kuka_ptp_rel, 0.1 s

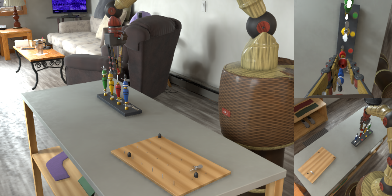R joints 31 27 26 75 0 52 45, 595 -341 196, 0 0 -100, -97 -24 0, 23. Torso joints 287. Base. Camera 1149 1339 628, -37 -88 -31, -92 39 -3

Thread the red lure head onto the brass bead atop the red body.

PTP_REL {A1 -0.01, A2 0.41, A3 0.33, A4 -0.02, A5 0.00, A6 -0.70, A7 0.01}
GRIP(0.0)
